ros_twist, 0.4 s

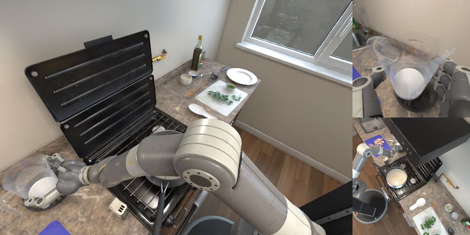R 811 -301 1039, 94 -10 -31, -11 -99 1, 105, tips 0 -67 176, 30 61 178, 0 61 178, -30 58 178. Camera 425 13 1668, -16 -68 -71, -99 14 9

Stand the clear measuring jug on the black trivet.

twist: {linear: {x: 0.037, y: -0.053, z: -0.044}, angular: {x: 0.00, y: 0.00, z: 0.00}}
gripper: {position: 0.091}
thumb: {thumb_x: 0.000, thumb_y: 0.000, thumb_z: 0.000}
index: {index_x: 0.000, index_y: 0.000, index_z: 0.000}
middle: {middle_x: 0.000, middle_y: 0.000, middle_z: 0.000}
ring: {ring_x: 0.000, ring_y: 0.000, ring_z: 0.000}
